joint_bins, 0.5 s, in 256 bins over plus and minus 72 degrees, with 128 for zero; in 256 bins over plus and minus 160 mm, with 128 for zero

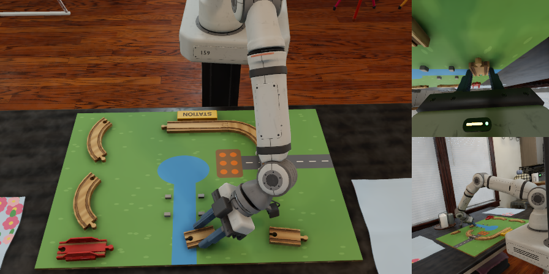R joints -13 67 70 121 -55 -57, 764 1 26, 25 -67 -70, 94 35 0, 37. Torso joints 509. Camera 1204 45 828, -68 -6 -74, -8 100 0

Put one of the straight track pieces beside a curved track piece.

127 121 133 131 125 128 66 128
